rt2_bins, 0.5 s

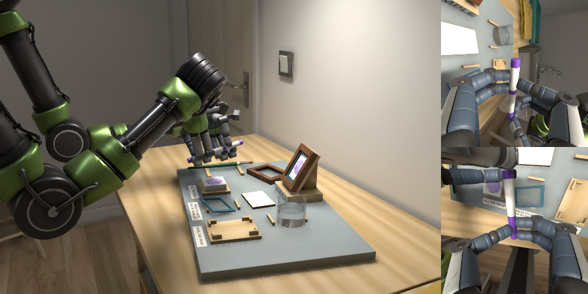R 491 88 993, 10 25 -96, 29 -93 -21, 3, tips 0 -11 128, 12 9 130, -12 9 130. L 573 98 1007, 26 -87 -42, -7 -45 89, 5, tips 0 10 126, 12 -12 130, -12 -12 130. Base. Camera 384 -812 1310, 17 94 -30, 98 -18 -2

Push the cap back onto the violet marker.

0 134 130 129 128 128 128 255 128 129 126 128 128 129 128 128 128 122 127 126 128 128 128 255 128 128 128 128 128 128 128 129 128 128 128 128
